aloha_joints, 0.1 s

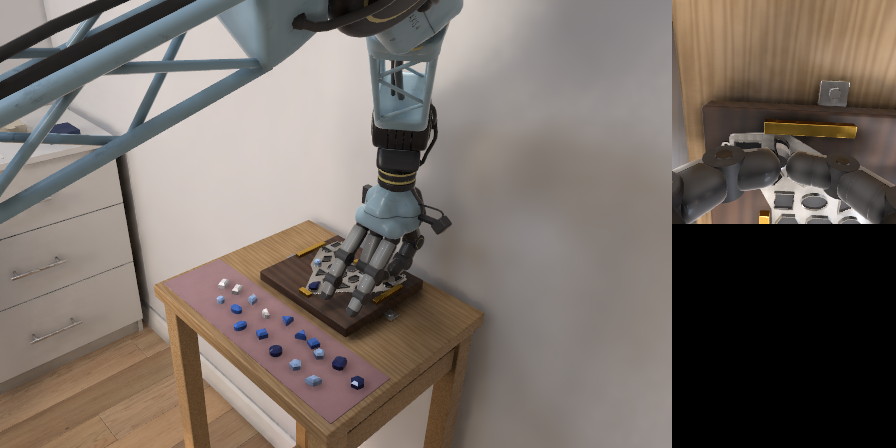R joints 25 62 40 82 -46 52 -143, 839 -10 922, 1 0 -100, -99 13 -1, 3, tips 0 -15 158, 30 119 162, 0 12 160, -30 116 164. Torso joints 614. Camera 155 -405 1449, 70 53 -48, 61 -79 3
[0.434, 1.087, 0.700, 1.439, -0.810, 0.911, -2.503, 0.02, 0.000, -0.015, 0.158, 0.030, 0.119, 0.162, 0.000, 0.012, 0.160, -0.030, 0.116, 0.164, 0.614]

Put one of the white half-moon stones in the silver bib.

[0.430, 1.094, 0.700, 1.436, -0.814, 0.908, -2.511, 0.01, 0.000, -0.014, 0.158, 0.030, 0.119, 0.162, 0.000, 0.009, 0.160, -0.030, 0.116, 0.164, 0.614]
